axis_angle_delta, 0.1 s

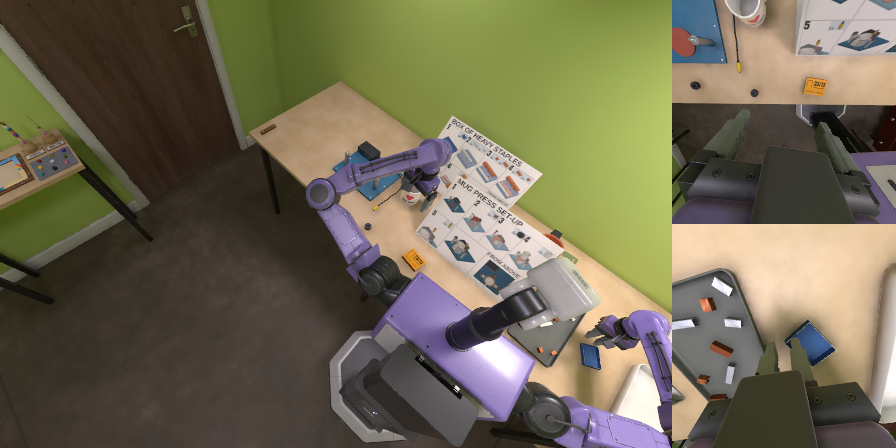R 501 -416 59, 0 0 -100, -16 -99 0, 21. L 369 330 310, 0 0 -100, -26 -97 0, 94. Base. Camera -278 152 1145, 40 31 -86, 67 -74 5

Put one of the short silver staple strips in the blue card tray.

right position: 0.6 0.8 0.0; rotation: 0.02 -0.01 1.00 11.0
left position: 0.0 0.0 0.0
base: 0.0 0.0 0.0
